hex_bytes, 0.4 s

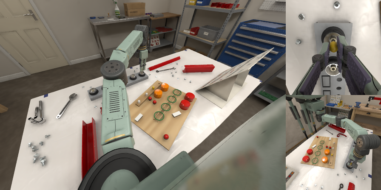R -8 414 665, 0 100 0, 53 0 -85, 13. Base. Head -29 48. Camera 505, 0 74 67, 100 0 0

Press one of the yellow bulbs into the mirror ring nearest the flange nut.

7FB7FA87A800800800FF5800800800800800
